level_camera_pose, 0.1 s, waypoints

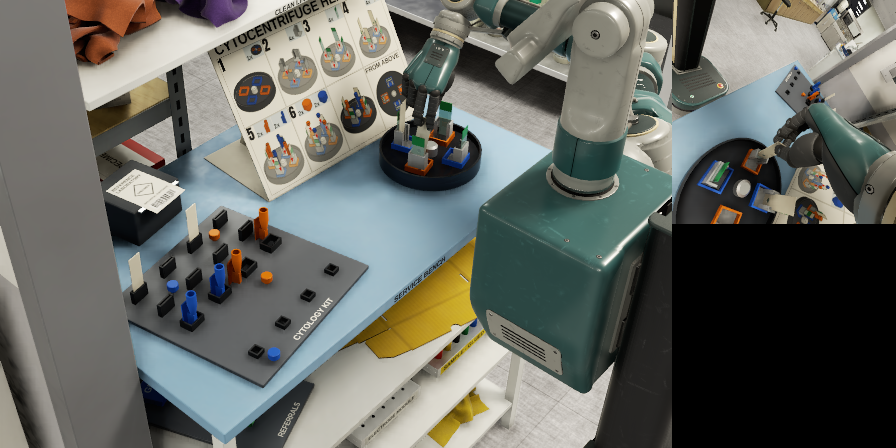R 159 973 1460, -14 99 0, -45 -6 -89, 0, tips 15 40 124, 24 53 125, 6 53 125, -10 43 58, -22 41 52. Base. Camera 1113, 0 64 77, 100 0 0
R540743615486599500455494411000t500500500i500500500m500500500r500500500l500500500 B500500500

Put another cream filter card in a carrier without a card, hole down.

R538745616492600497454494411001t501507498i498497498m500497499r500499500l501499501 B500499500
